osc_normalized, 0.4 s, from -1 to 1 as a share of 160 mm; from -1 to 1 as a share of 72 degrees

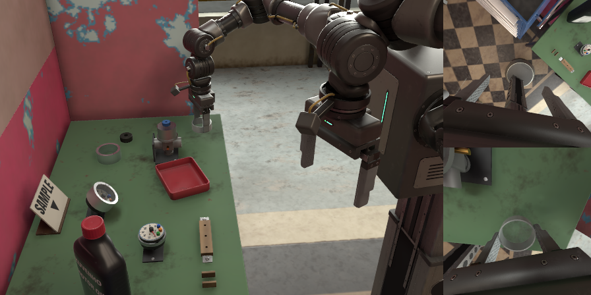R 400 -575 48, 1 0 -100, 22 -97 0, 68. L 330 280 418, 0 0 -100, 34 -94 0, 110. Base. Camera 618 833 862, -17 -82 -54, -98 21 -1

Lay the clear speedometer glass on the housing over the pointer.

[0.112, 0.617, 0.071, 0.000, 0.001, 0.139, -0.19, 0.000, 0.000, 0.000, 0.000, 0.000, 0.000, -1.00, 0.000, 0.000, 0.000]
